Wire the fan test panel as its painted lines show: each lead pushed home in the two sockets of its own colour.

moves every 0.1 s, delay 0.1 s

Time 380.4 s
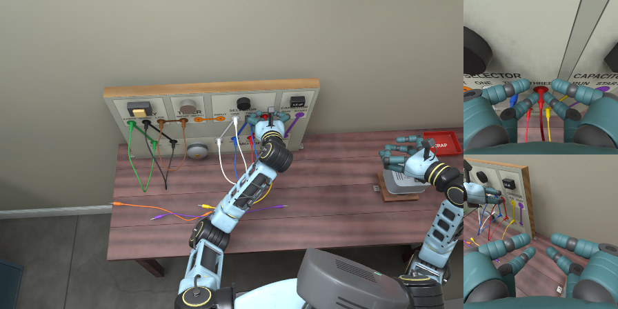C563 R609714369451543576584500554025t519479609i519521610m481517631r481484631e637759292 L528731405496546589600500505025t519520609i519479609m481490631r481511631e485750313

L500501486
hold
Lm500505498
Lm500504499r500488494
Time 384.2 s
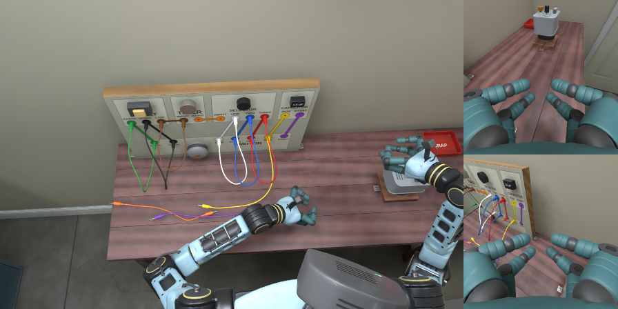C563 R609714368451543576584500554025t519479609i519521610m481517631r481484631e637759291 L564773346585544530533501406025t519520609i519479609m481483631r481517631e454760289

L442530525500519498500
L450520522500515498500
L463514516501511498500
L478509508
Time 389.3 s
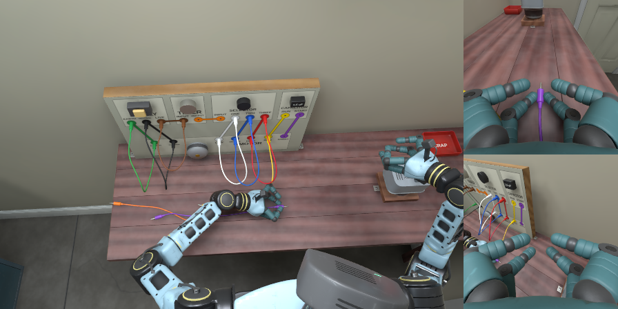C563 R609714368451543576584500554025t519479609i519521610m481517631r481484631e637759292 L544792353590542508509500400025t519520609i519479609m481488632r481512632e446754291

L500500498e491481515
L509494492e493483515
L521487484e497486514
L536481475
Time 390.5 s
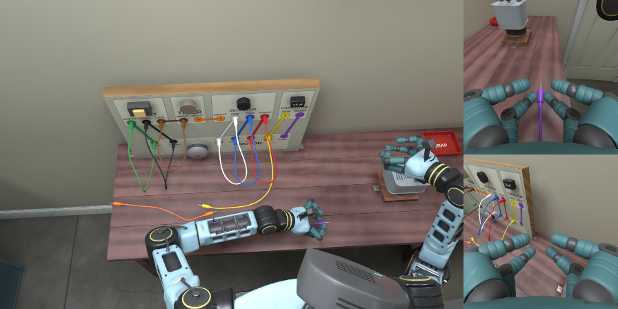C563 R609714368451543576584500554025t519479609i519521610m481517631r481484631e637759292 L579780334589544512514500401025t519520609i519479609m481488632r481512632e456749306

L552479502500476500500
L540482512500473500500
L528484520500473500500
L516487526500472500500
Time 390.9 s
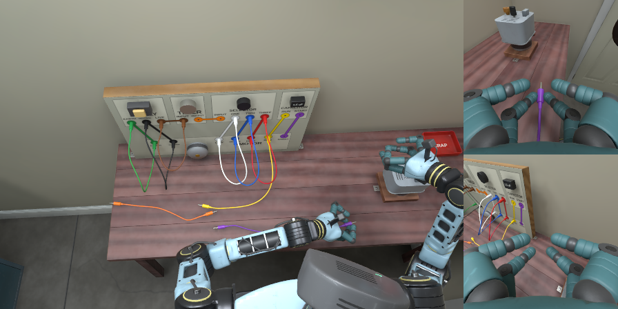C563 R610714368451543576584500554025t519479609i519521610m481517631r481484631e637758292 L597774333584544531534500406025t519520609i519479609m481488633r481512632e477763297

L506489531500473500500e541509479
L498491535500473500500e534504485
L491493538500473500500e525497498
L485494541500473500500e518493508
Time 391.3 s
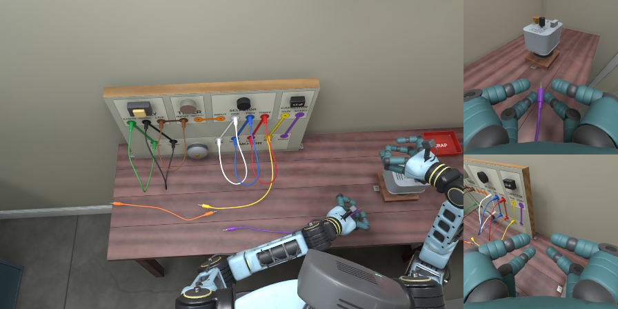C563 R609714368451543576584500554025t519479609i519521610m481517631r481484631e637759292 L601769343572544553560500420025t519520609i519479609m481488633r481512632e491767290

L479494543500473500500e514490514
L474495546500473501500e510489517
L469495547500473501500e509489515
L464495548500473501500e508490513
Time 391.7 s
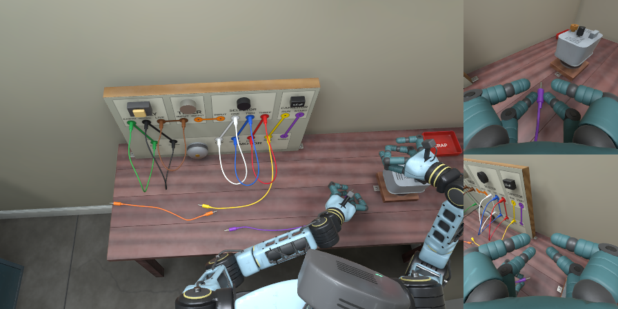C563 R609714368451543576584500554025t519479609i519521610m481517631r481484631e637759292 L596767357554544572580500440025t519520609i519479609m481488633r481512632e496764293

L459495549500474501500e506489515
L454497550500474501500e503490515
L451497550499475500500e502491514
L448497548499476500500e500492512
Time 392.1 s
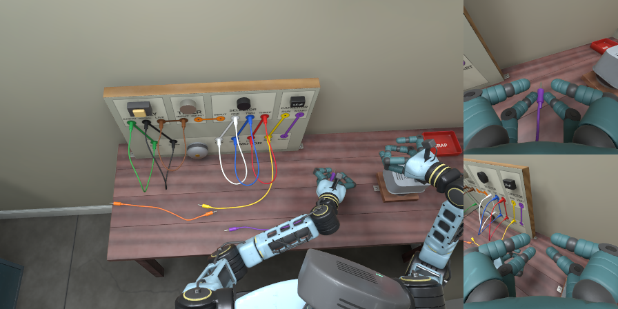C563 R609714368451543576584500554025t519479609i519521610m481517631r481484631e637759291 L584765373532544584593500464025t519520609i519479609m481488633r481512632e498761298

L445497545499477500500e498492511
L442497541499479501500e494493511
L439499538499481501500e490494510
L444499531499484501500e488496508
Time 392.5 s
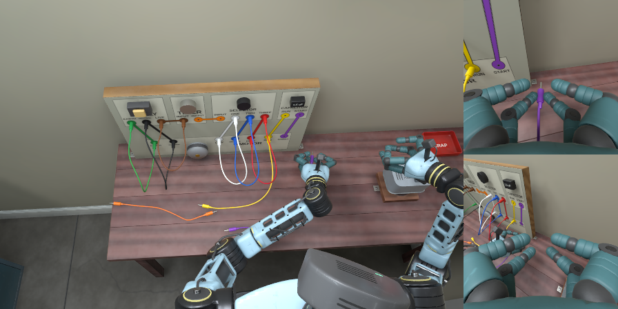C563 R609714368451543576584500554025t519479609i519521610m481517631r481484631e637759292 L568764388511545589599499488025t519520609i519479609m481488633r481512632e497759302

L452499523499488501500
L466499515500492500500
L477499509500495500500
L487499504
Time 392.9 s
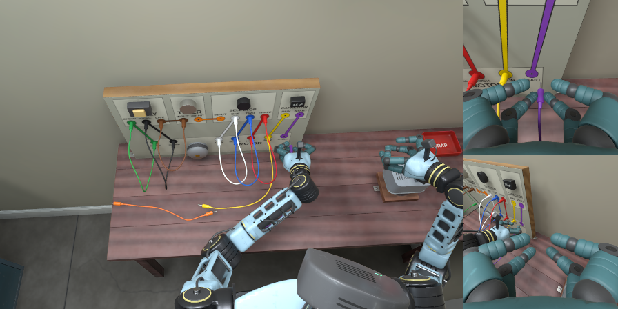C563 R609714368451543576584500554025t519479609i519521610m481517631r481484631e637759291 L552764397497546589600500503025t519520609i519479609m481488633r481512632e493758304

L493499501
hold
hold
hold
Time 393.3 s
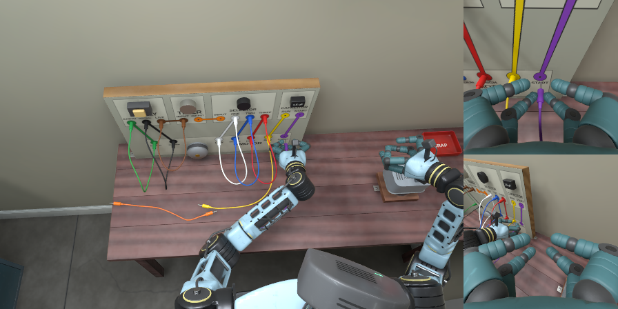C563 R609714368451543576584500554025t519479609i519521610m481517631r481484631e637759291 L549764398495546589600500505025t519520609i519479609m481488633r481512632e492758304

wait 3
L499499501499499500500
L498499504497498500500
L499498506495497500500
L499498506495497500500
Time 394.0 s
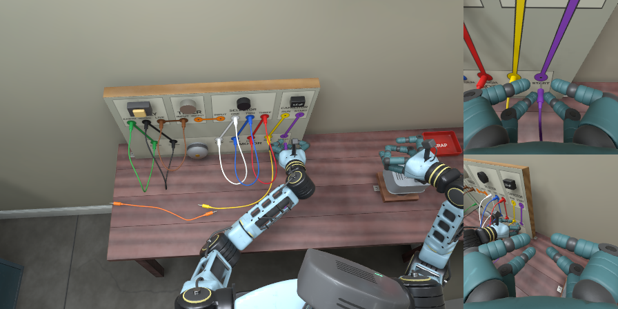C563 R609714368451543576584500554025t519479609i519521610m481517631r481484631e637759291 L548764399494547588600500507025t519520609i519479609m481488633r481512632e493757304

L499499506
L499499506
L499499505
L499499505
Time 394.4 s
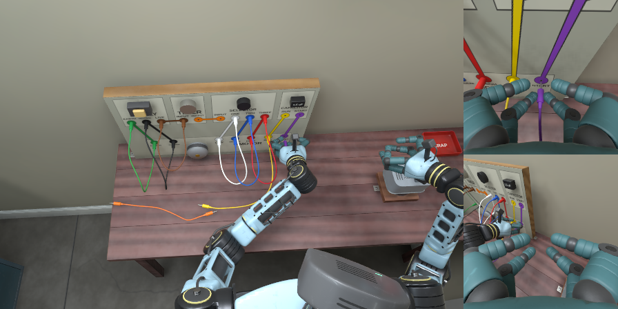C563 R609714368451543576584500554025t519479609i519521610m481517631r481484631e637759291 L548764401492550586600501509025t519520609i519479609m481488633r481512632e496755306

L499499505
L499499505
L498499506
L498499506
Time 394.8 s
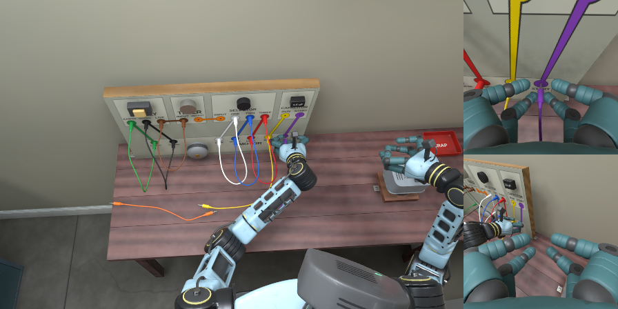C563 R609714368451543576584500554025t519479609i519521610m481517631r481484631e637759291 L548764403492550586600501509025t519520609i519479609m481488632r481512632e496754307

L498499507
hold
hold
L499499502
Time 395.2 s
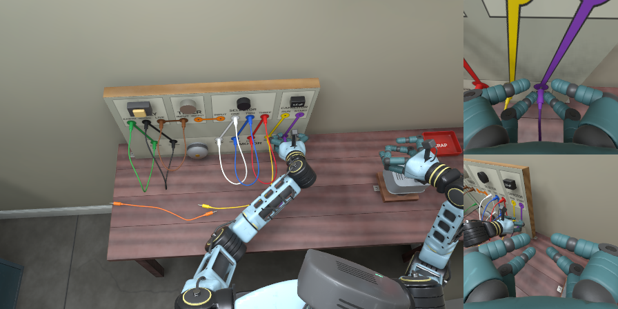C563 R609714368451543576584500554025t519479609i519521610m481517631r481484631e637759291 L548764405492551586600501509025t519520609i519479609m481488632r481512632e497753308

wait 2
Lm500497500r500505500
Lm500494500r500509500
Lm500492500
Lm500495500
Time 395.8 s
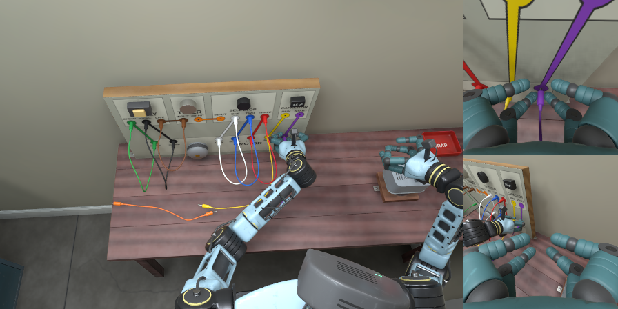C563 R609714368451543576584500554025t519479609i519521610m481517631r481484631e637758291 L548764406492551586600501509025t519520609i519479609m481486632r481515632e497753308

Lm500499499r500500499
Lm500502499r500498499
Lr500497499
Lr500498500
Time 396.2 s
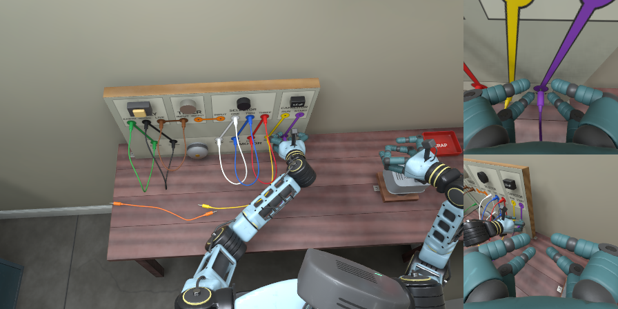C563 R609714368451543576584500554025t519479609i519521610m481517631r481484631e637759291 L548764406492550586600501509025t519520609i519479609m481483632r481518631e497753308

hold
hold
L499501489503502499500
L500503481504503499500e486513490
L500503481504503499500
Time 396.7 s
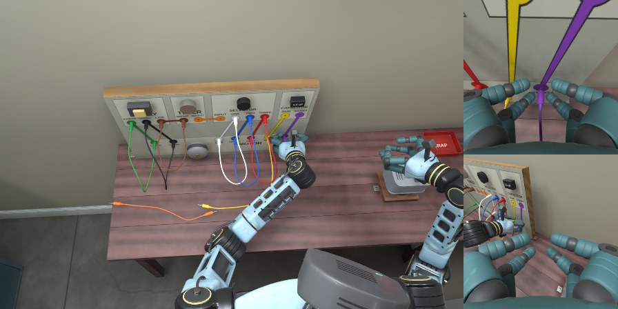C563 R609714368451543576584500554025t519479609i519521610m481517631r481484631e637759291 L548764404493549587600500508025t519520609i519479609m481483632r481517631e496754308

hold
L499501494
hold
hold
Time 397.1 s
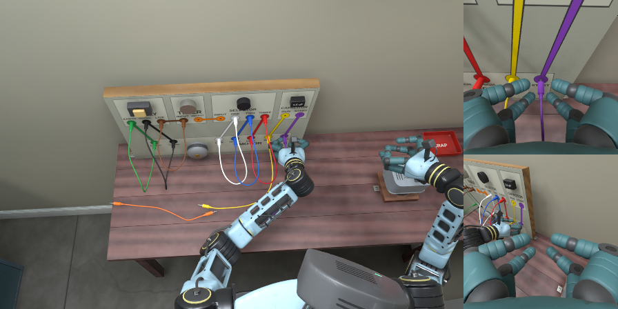C563 R609714368451543576584500554025t519479609i519521610m481517631r481484631e637759292 L548765401495547588600499506025t519520609i519479609m481483632r481517631e493757305

hold
L499499499
hold
hold
L499499499
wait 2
Lm500512498r500489498
hold
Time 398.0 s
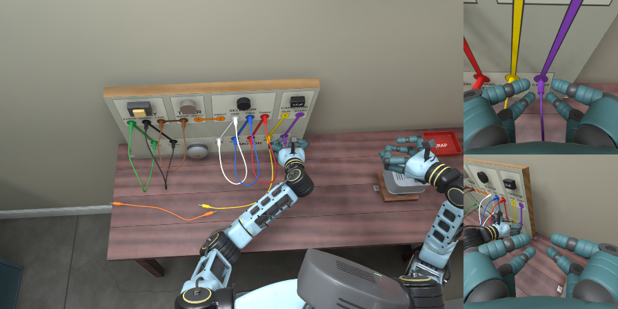C563 R609714368451543576584500554025t519479609i519521610m481517631r481484631e637759292 L548765401495547588600499506025t519520609i519479609m481484631r481517631e493757305

Lm500510498r500490498
L499499499m500506498r500493498
Lm500509496r500489496
Lm500513494r500487495
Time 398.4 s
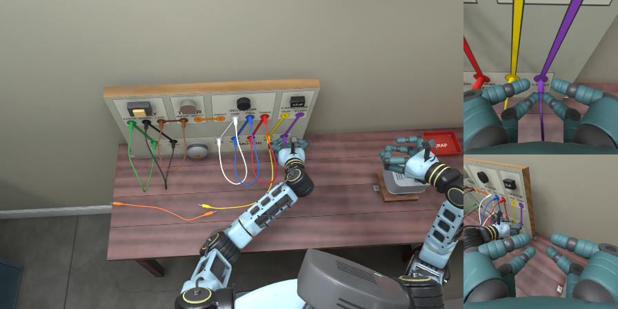C563 R609714368451543576584500554025t519479609i519521610m481517631r481484631e637759292 L548765401495547588600499506025t519520609i519479609m481491631r481509631e493757305

Lm500515493r500487495
Lr500486494
Lr500485492
hold
hold
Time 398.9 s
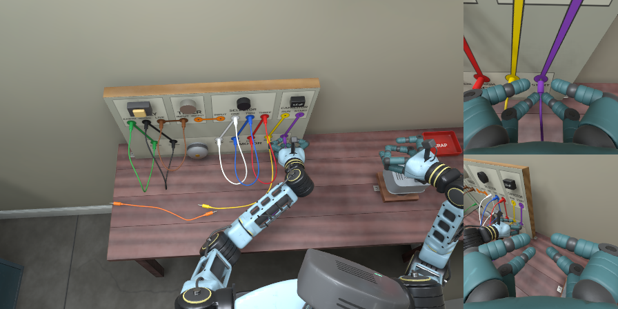C563 R609714368451543576584500554025t519479609i519521610m481517631r481484631e637759292 L548765401495547588600499506025t519520609i519479609m481492631r481508630e493757305

L498499505
L498500511
L498500515
L497501517
L497501515
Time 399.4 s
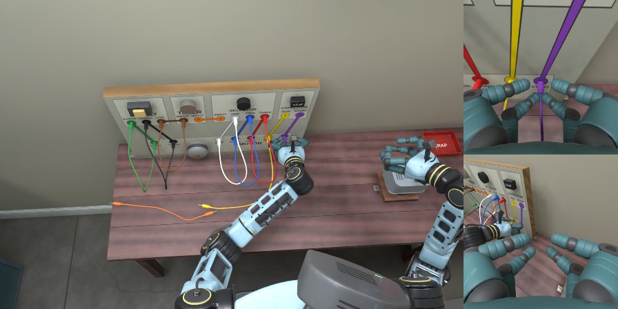C563 R609714367451542576584500554025t519479609i519521610m481517631r481484631e637759292 L548765402495547588600499506025t519520609i519479609m481492630r481508630e494756306

L497501514m500507498r500494499
Lm500510497r500491498
Lm500512496
Lr500491498
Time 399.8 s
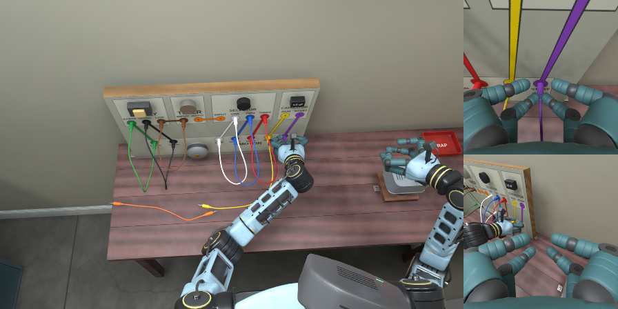C563 R609713366451542576584500554025t519479609i519521610m481517631r481484631e637759292 L548765403495548587600500506025t519520609i519479609m481491630r481508630e495755307

hold
L498502508
L498501503
L498501499
L498501496
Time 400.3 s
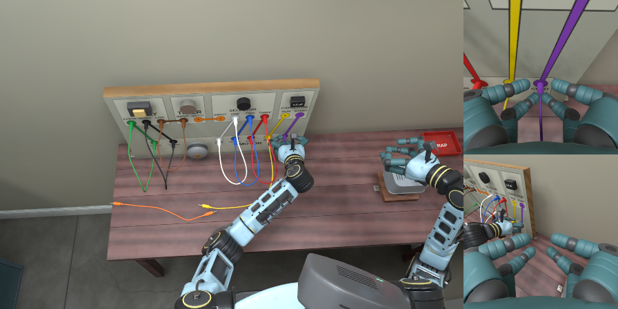C563 R609714367451542576584500554025t519479609i519521610m481517631r481484631e637759292 L548765403495548587600500505025t519520609i519479609m481491630r481508630e495755307

L498501496
Lm500507497r500493497
Lm500510495r500491495
Lm500512494r500489494
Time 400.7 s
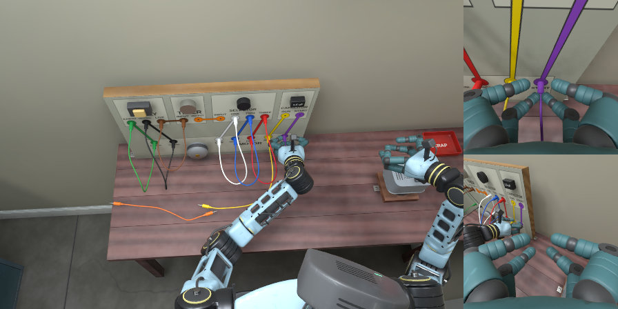C563 R609714368451543576584500554025t519479609i519521610m481517631r481484631e637759292 L548765402496547588600499505025t519520609i519479609m481492631r481509631e494756306

Lm500514493r500487493
Lm500515492r500485492
L499500498m500499498r500499497
Lm500493499r500507499
Lm500493499r500507499
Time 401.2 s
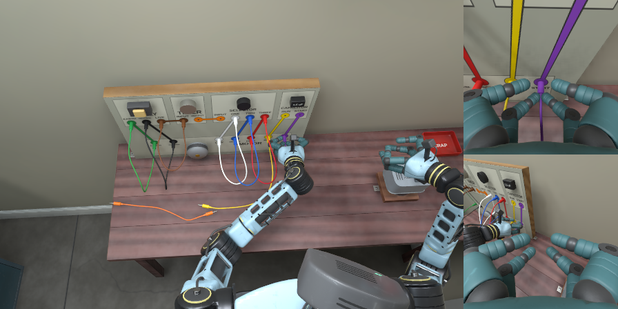C563 R609714368451543576584500554025t519479609i519521610m481517631r481484631e637759292 L548765402495547588600499506025t519520609i519479609m481492630r481509630e494756305

Lm500493499r500508499
Lm500494501r500506501
Lm500497502r500502502
Lm500499502
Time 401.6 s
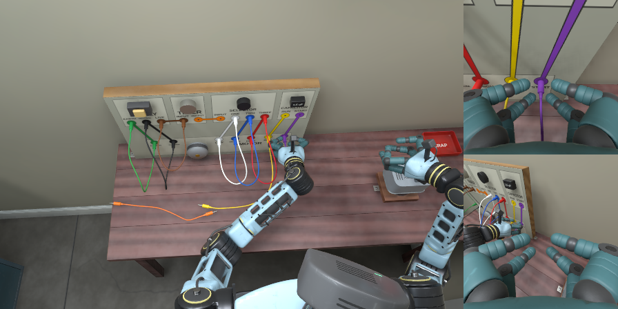C563 R609714368451543576584500554025t519479609i519521610m481517631r481484631e637759292 L548765402495547588600499506025t519520609i519479609m481484629r481517629e494757305

hold
hold
hold
R486508502500494500500 L504485494
R473517504500487500500 L509469489e507493506
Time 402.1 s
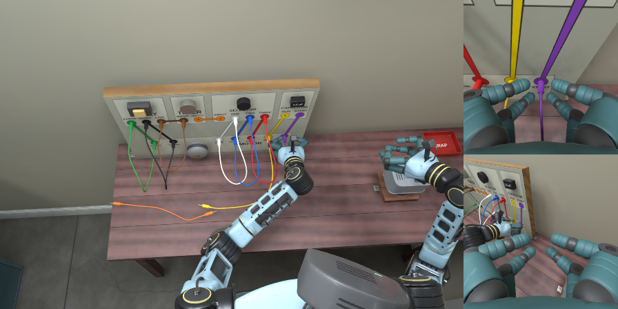C563 R609714368451543576584500555025t519479609i519521610m481517631r481484631e637759292 L548765402495547588600499506025t519520609i519479609m481483631r481517631e494757305

R458525502500481500500 L515452486501500500500e512488510
R449530497500478500500 L518442485e516483513
R443531490500476500500 L514436486501502500500
R440532485500476500500 L507432487501504500500
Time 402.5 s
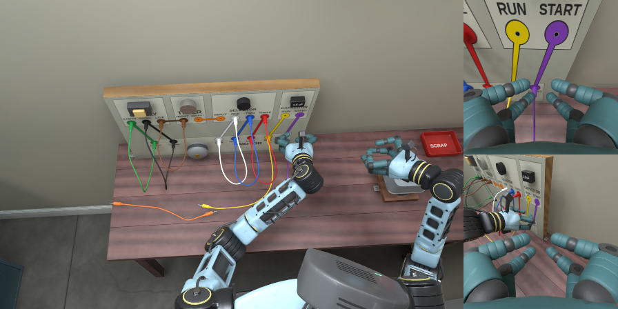C563 R596722369437543564571500570025t519479609i519521610m481517631r481484631e634761291 L553750398495546588600499505025t519520609i519479609m481483631r481517631e497754307

R440530481500477500500 L493433488501507500500
R439530478500477501500 L480436489501509500500e489488513
R440529475500478501500 L465443489502511500500e476493511
R440529474500479500500 L453450489502512500500e468498508
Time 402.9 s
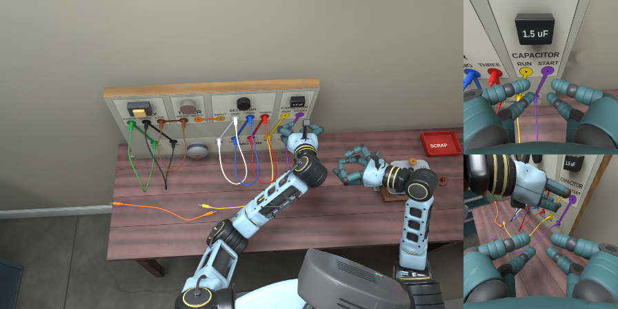C563 R577732363422543546551500586025t519479609i519521610m481517631r481484631e628765287 L551729395503546589600499498025t519520609i519479609m481483631r481517631e498749312

R440529472500480500500 L444460488502512501500e461503503
R440528472500480500500 L438468486502512501500e458506499
R441528471500481500500 L435475485502512500500e455508494
R441529471500481500500 L433480484502512500500
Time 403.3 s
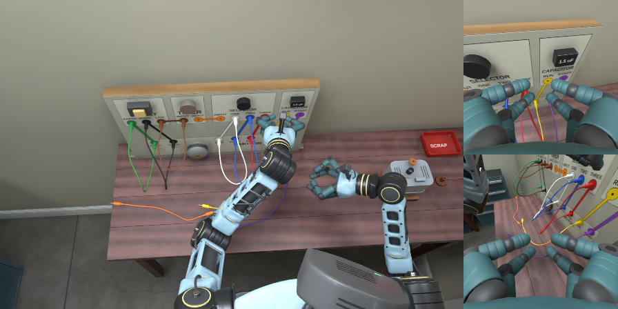C563 R558742355414542528531500595025t519479609i519521610m481517631r481484631e623768284 L534717391515544588599500484025t519520609i519479609m481483631r481517631e487749313

R441529471500481500500 L432485482501511500500
R441530471500482500500 L431489480501510500500
R442531472500482500500e477505499 L431493478501510500500
R442532473500483500500 L432496476501509500500
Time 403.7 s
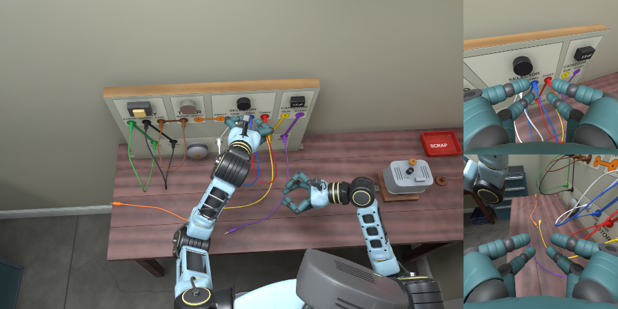C563 R539751346410542511512500599025t519479609i519521610m481517631r481484631e617770283 L513712386526543586596500471025t519520609i519479609m481483631r481517631e473753309

R442533474500483500500 L433498473501509501500
R443535476500484500500 L434500471501508501500
R445539479500485500500 L435502469500507500500
R449542482500486500500 L437504466500507500500
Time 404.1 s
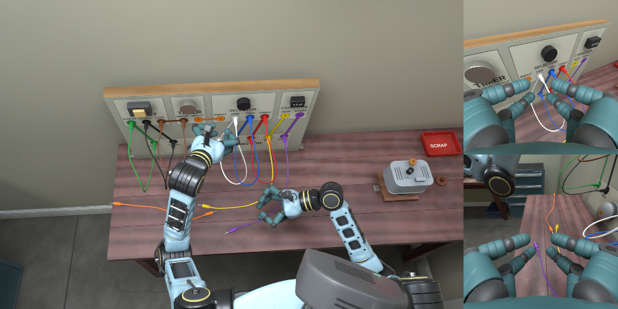C563 R520762338409542494493500600025t519479609i519521610m481517631r481484631e609771283 L492711378535542584592500462025t519520609i519479609m481483631r481517631e461756301

R461540487500489500500 L439505463500506500500
R474534492501493499500 L443506461500505500500
R487523495 L453506465
R495514498 L466505471499502501500
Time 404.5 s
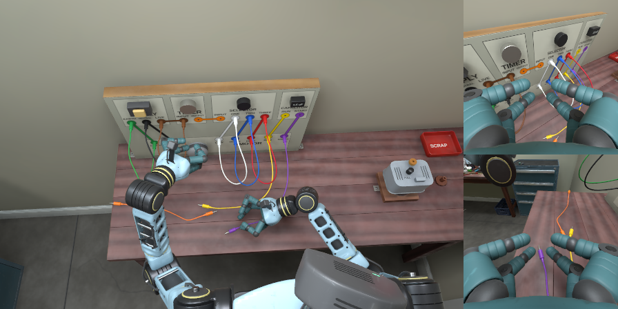C563 R508775334411542483482500598025t519479609i519521610m481517631r481484631e603772285 L472713366540541582590500456025t519520609i519479609m481483631r481517631e454759291

L480503481e490502485
R501503500500500500500 L489503489e490500488
L495501495e492499491
Le496500495
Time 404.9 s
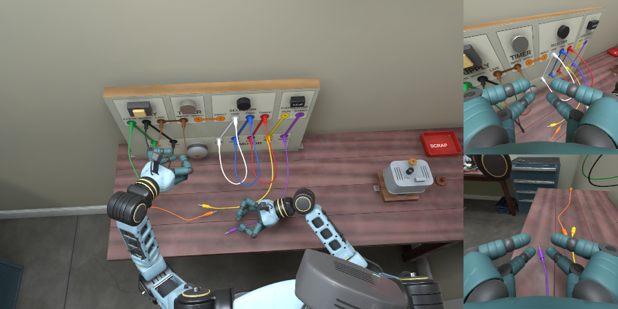C563 R507777333411543483481500598025t519479609i519521610m481517631r481484631e602772284 L465714360541542581589501454025t519520609i519479609m481483631r481517631e451760286

R501499499
hold
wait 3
R502500499 L503500499
R503500499
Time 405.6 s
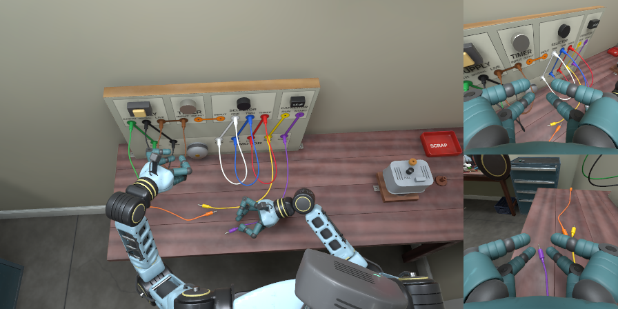C563 R507777333411543483481500598025t519479609i519521610m481517631r481484631e602771284 L465714360541542581589500455025t519520609i519479609m481483631r481517631e450760285

hold
hold
hold
hold
R501504491500496500500
